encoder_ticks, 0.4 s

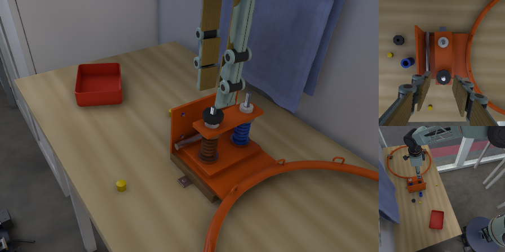R joints -46 50 74 0 56 145, 685 674 203, -1 0 -100, 99 -16 -1, 47. Torso joints 160. Camera 1007 358 465, -61 50 -62, 60 80 5
1528,2618,2894,2053,2681,3693,47,160

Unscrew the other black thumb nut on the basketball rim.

1531,2641,2904,2050,2649,3846,47,160
